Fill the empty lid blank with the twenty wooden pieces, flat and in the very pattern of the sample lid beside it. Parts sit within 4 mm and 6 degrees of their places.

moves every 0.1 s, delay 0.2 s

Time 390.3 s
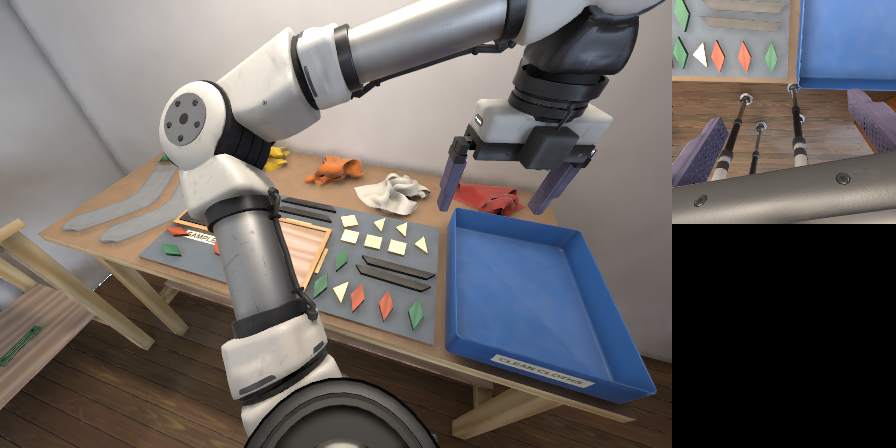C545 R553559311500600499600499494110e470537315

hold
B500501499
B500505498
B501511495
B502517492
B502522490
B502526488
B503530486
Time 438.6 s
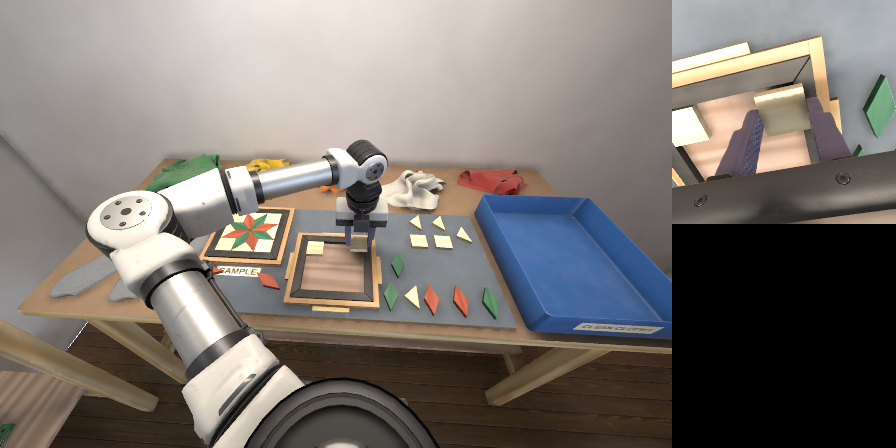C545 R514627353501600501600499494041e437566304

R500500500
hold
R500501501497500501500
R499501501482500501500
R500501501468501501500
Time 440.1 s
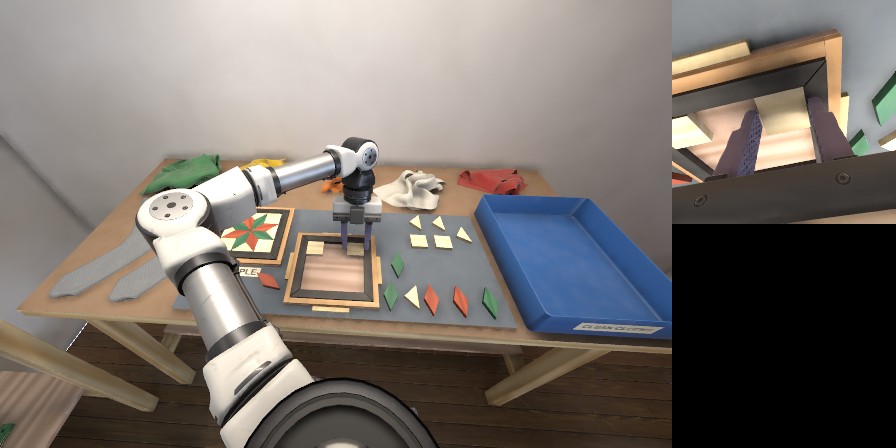C545 R514630353500595468600498494046e446571313

hold
R503492501
R508485502500500500504
R517485504503500500500
R526490505507500500500
R540495508510500500500
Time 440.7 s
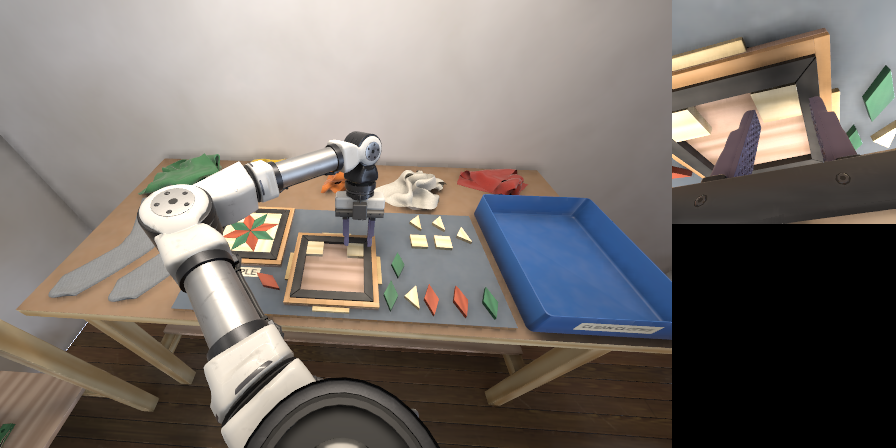C545 R518625354500595469600498494050e448568314

R551499510511500500500
R559501511512500500500
R559501512512499500500
R552502511511499500500
R542505509510499499500
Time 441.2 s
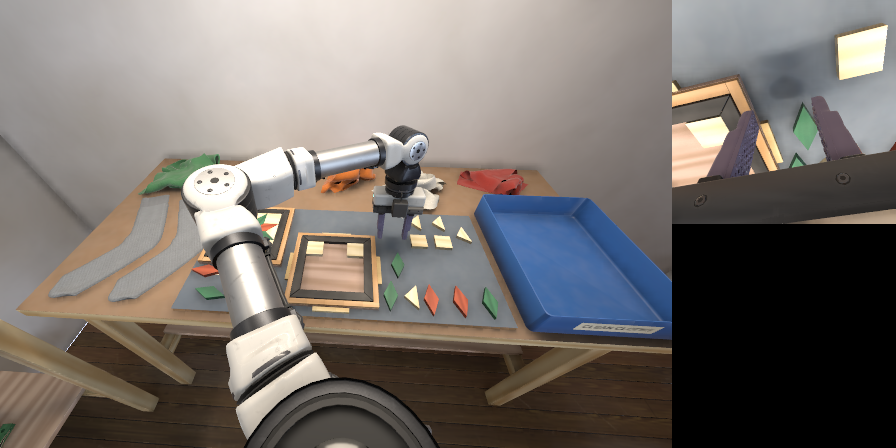C545 R544624359500599488600500494050e464565323

R529507506508500499500
R517507504506500499500
R507505502
R502502500501500500500
hold
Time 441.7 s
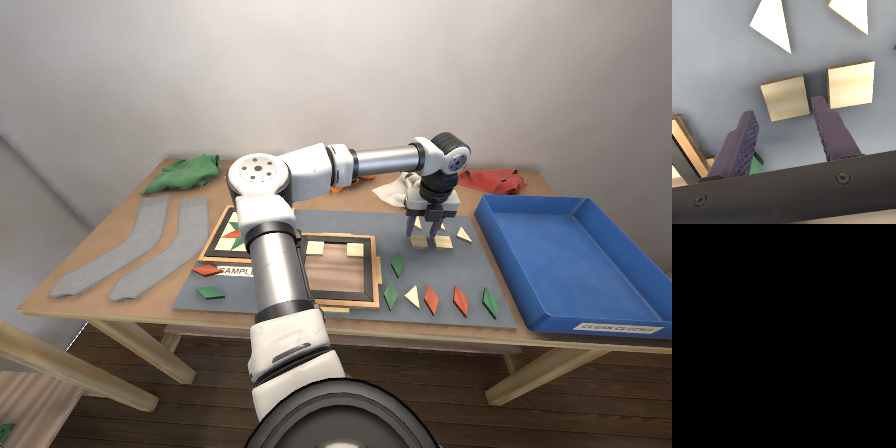C545 R557627362500600500600500495050e474565327

hold
R500506500
R500512500
R500513499
R500510500
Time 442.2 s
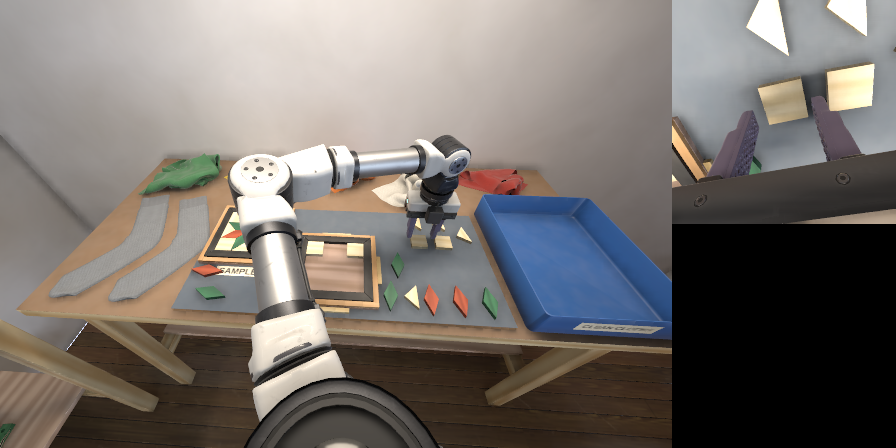C545 R558630362500600500600500494050e474566327

R500507500
R501505500
hold
R500501500
R499500500500500500488
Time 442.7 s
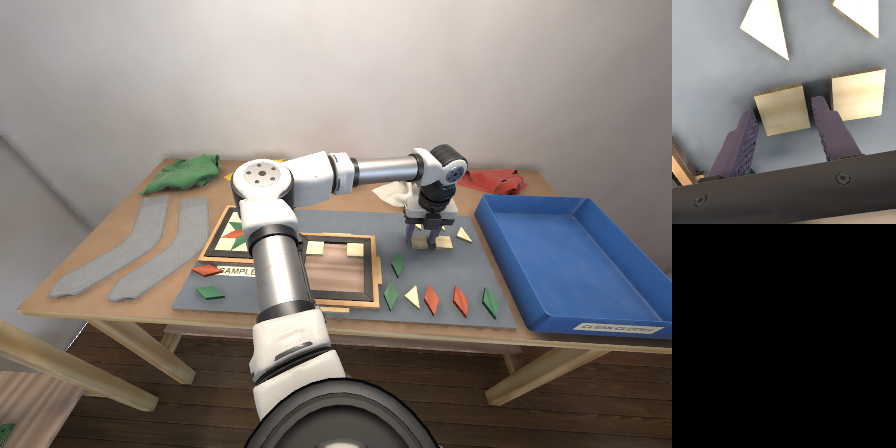C545 R558633362500600501600500494050e474568328

hold
R500500500
hold
hold
hold
hold
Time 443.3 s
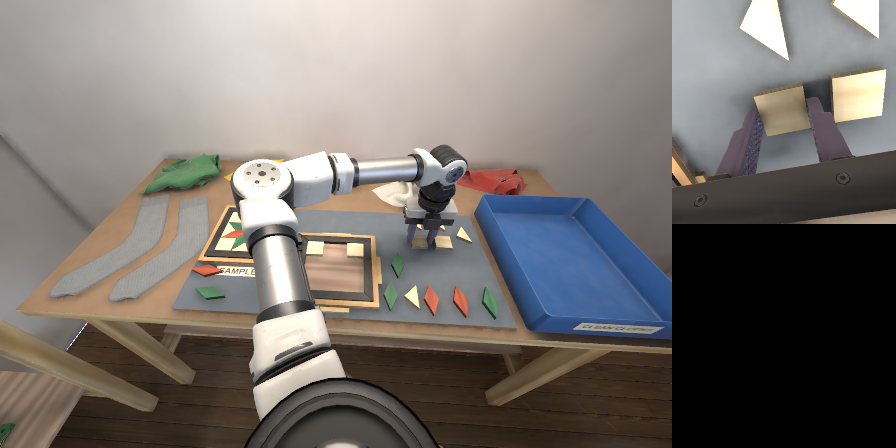C545 R558633362500600501600500494041e474568328

hold
R500490500
R498480499
R490479493
R480485485
R466492476
R457496468
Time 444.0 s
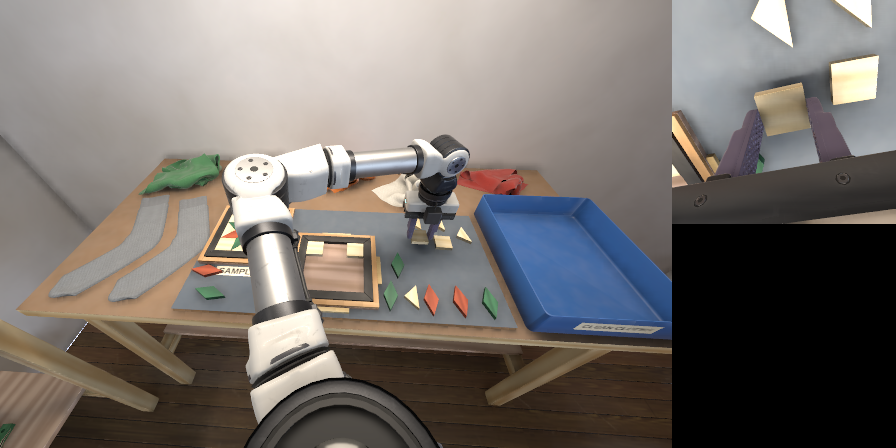C545 R554626359500600501600500494041e469564325

R450499463
R448500461
R448500461
R450500462500501500500
R456502467
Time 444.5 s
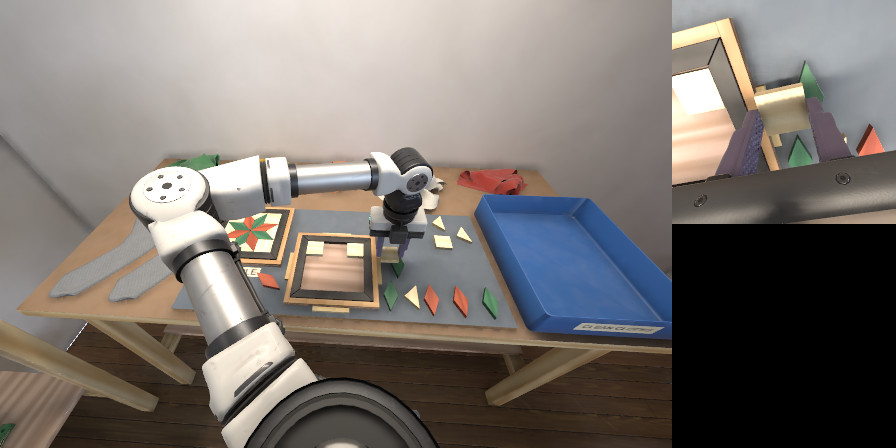C545 R529625341500600501600500494041e444562309

R464505473
R476507482
R487507490
R495505496
hold
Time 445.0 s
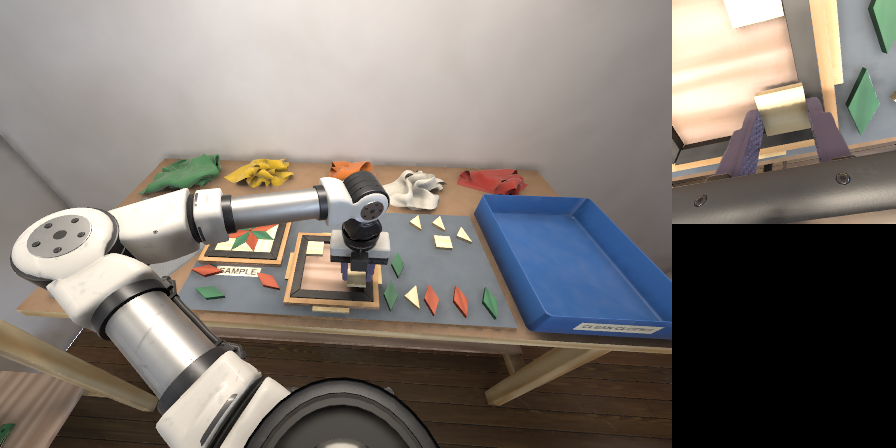C545 R512628329500600501600500494041e429563293

hold
R500500500
hold
R500501500
R499503501
R500504501
R500505500
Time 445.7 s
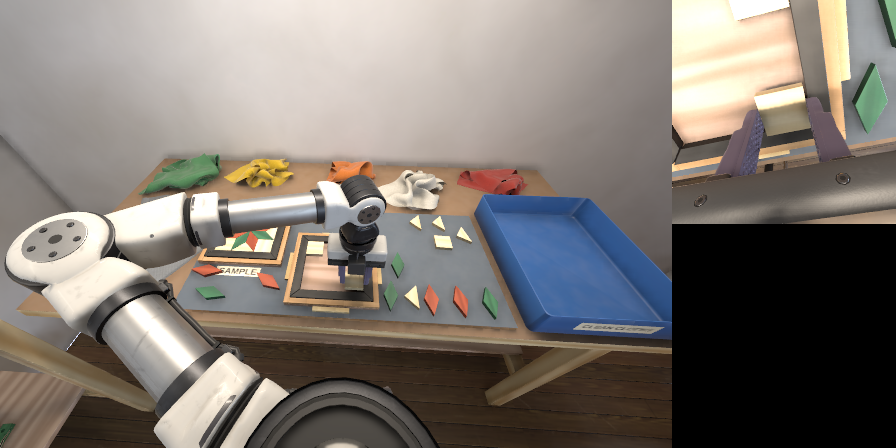C545 R512629328500600501600500494041e429563292

R502504498
R503504497
R503502497
R501501499500500500505
hold
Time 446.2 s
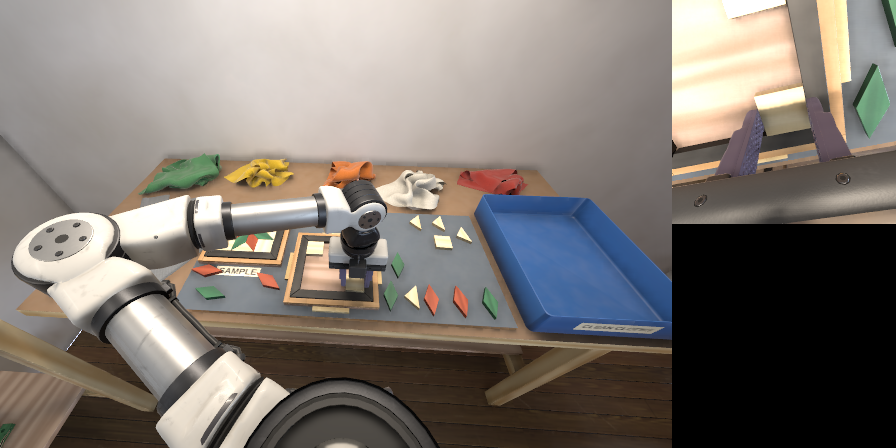C545 R513631327500600501600500494041e429564293

hold
hold
hold
hold
R503493501
R507486503500500500504
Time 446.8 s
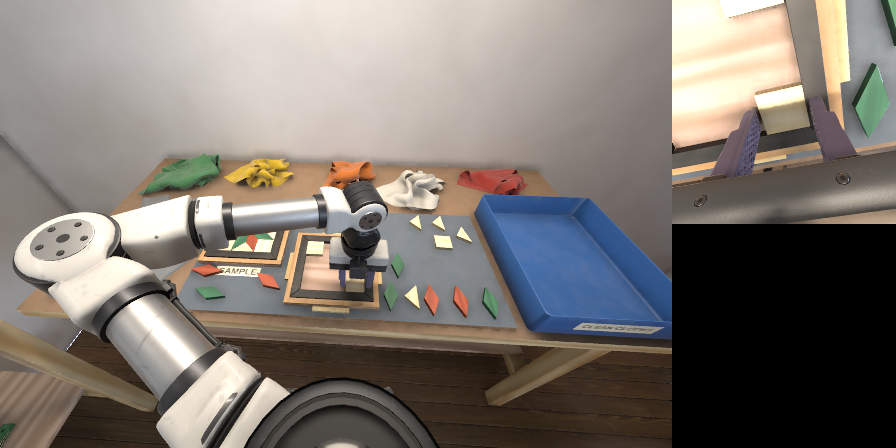C545 R513631328500600501600500494046e429564293

R514484508
R522487513
R534492520
R545497525500501500500
R552500529
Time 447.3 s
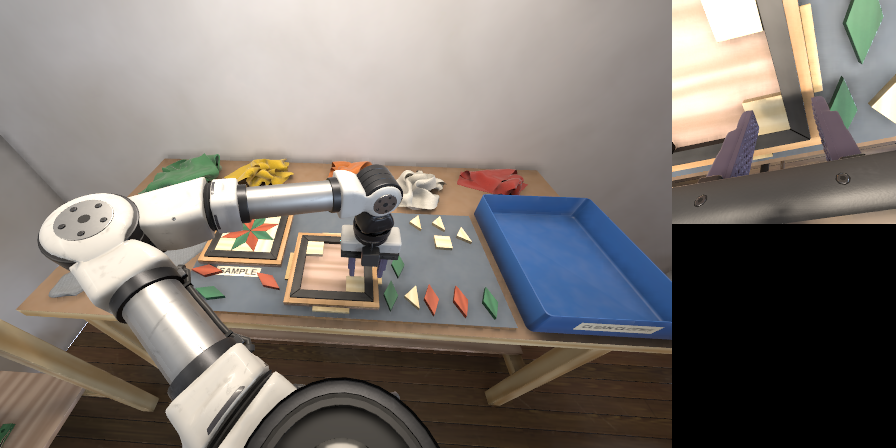C545 R525624334500600501600500493050e437561302

R555501531500501500500
R556501531500501500500
R556501531
R554501531500501500500
R552501530
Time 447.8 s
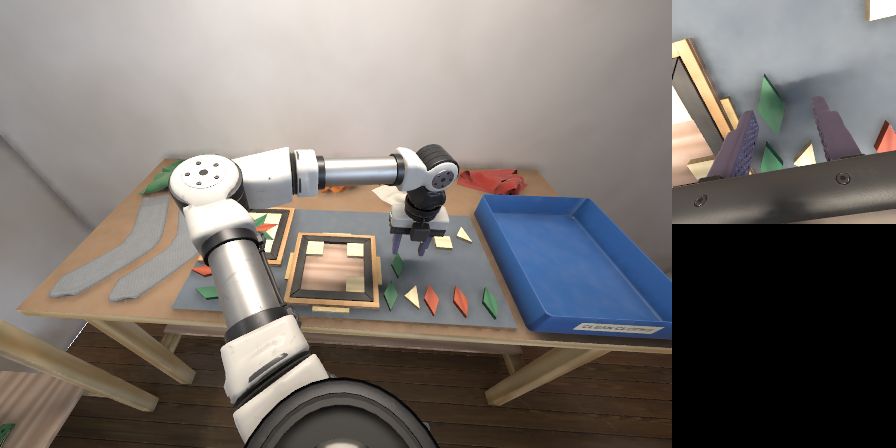C545 R551624348500600500600500492050e464561322

R546503526501501499500
R537505521501501499500
R524507514
R514508509
R506506504
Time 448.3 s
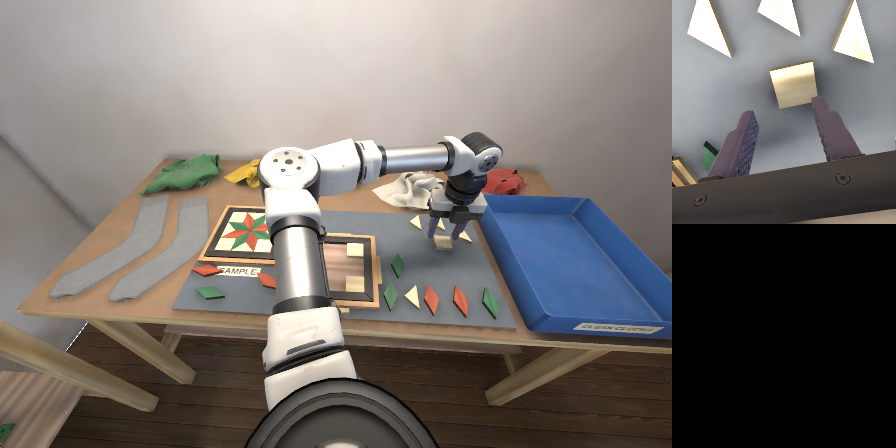C545 R573626360500600500600500490050e487564330

hold
hold
hold
R499505500
R499511500
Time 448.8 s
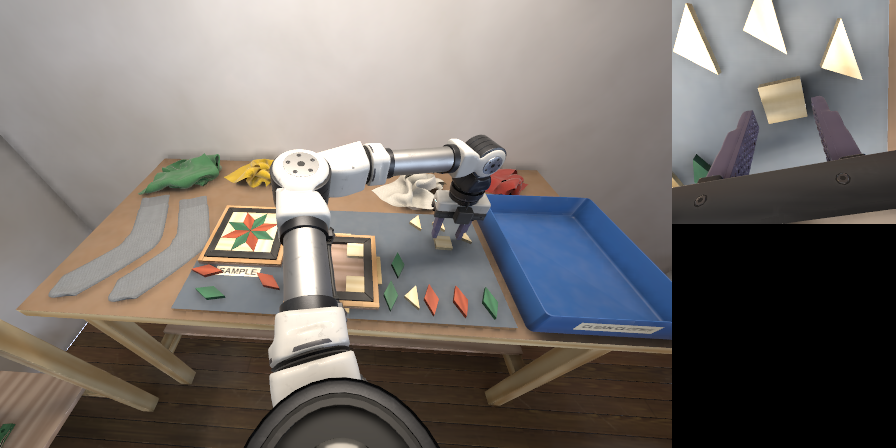C545 R574627361500600500600500490050e488565331

R500513499
R500511500
R500507500
R500504500
R500502500
